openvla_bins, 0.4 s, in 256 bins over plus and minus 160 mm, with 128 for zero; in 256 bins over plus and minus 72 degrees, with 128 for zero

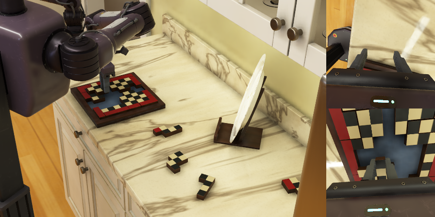R -226 -81 2009, 0 83 56, 48 49 -73, 22. L -345 -182 2106, 0 84 55, 75 -37 56, 62. Base. Camera 1096, 0 -83 -55

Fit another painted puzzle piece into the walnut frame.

128 134 131 128 128 128 27 128 128 128 128 128 128 144 128 128 128
